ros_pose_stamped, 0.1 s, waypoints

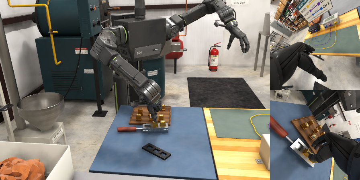R 515 -248 62, 12 19 -98, -84 54 0, 24, tips 13 20 104, 20 57 105, 6 57 105, -8 35 48, -19 35 43. L 502 306 289, 0 0 -100, -100 0 0, 81, tips 13 10 103, 18 -89 104, 3 -89 105, -11 -90 102, -24 -88 86. Base. Camera 1324 -850 598, -79 49 -37, 54 84 -4
right_pose: {position: {x: 0.5148, y: -0.2477, z: 0.0621}, orientation: {x: -0.475, y: 0.873, z: 0.054, w: 0.096}}
right_gripper: {position: 0.0240}
right_thumb: {thumb_x: 0.0129, thumb_y: 0.0201, thumb_z: 0.1044}
right_index: {index_x: 0.0200, index_y: 0.0567, index_z: 0.1055}
right_middle: {middle_x: 0.0057, middle_y: 0.0566, middle_z: 0.1054}
right_ring: {ring_x: -0.0082, ring_y: 0.0348, ring_z: 0.0478}
right_little: {little_x: -0.0185, little_y: 0.0348, little_z: 0.0435}
left_pose: {position: {x: 0.5025, y: 0.3059, z: 0.2892}, orientation: {x: 0.708, y: -0.707, z: 0.000, w: 0.001}}
left_gripper: {position: 0.0806}
left_thumb: {thumb_x: 0.0126, thumb_y: 0.0103, thumb_z: 0.1033}
left_index: {index_x: 0.0178, index_y: -0.0890, index_z: 0.1043}
left_middle: {middle_x: 0.0033, middle_y: -0.0895, middle_z: 0.1053}
left_ring: {ring_x: -0.0106, ring_y: -0.0901, ring_z: 0.1021}
left_little: {little_x: -0.0236, little_y: -0.0879, little_z: 0.0858}
base: {forward: 0.0000, left: 0.0000, turn_left: 0.000}

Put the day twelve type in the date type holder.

right_pose: {position: {x: 0.4561, y: -0.2180, z: 0.0796}, orientation: {x: -0.554, y: 0.832, z: 0.015, w: 0.020}}
right_gripper: {position: 0.0419}
right_thumb: {thumb_x: 0.0129, thumb_y: 0.0118, thumb_z: 0.1044}
right_index: {index_x: 0.0200, index_y: 0.0662, index_z: 0.1054}
right_middle: {middle_x: 0.0057, middle_y: 0.0661, middle_z: 0.1054}
right_ring: {ring_x: -0.0081, ring_y: 0.0336, ring_z: 0.0544}
right_little: {little_x: -0.0180, little_y: 0.0338, little_z: 0.0482}
left_pose: {position: {x: 0.5022, y: 0.3065, z: 0.2887}, orientation: {x: 0.708, y: -0.707, z: 0.000, w: 0.000}}
base: {forward: 0.0003, left: -0.0001, turn_left: 0.001}
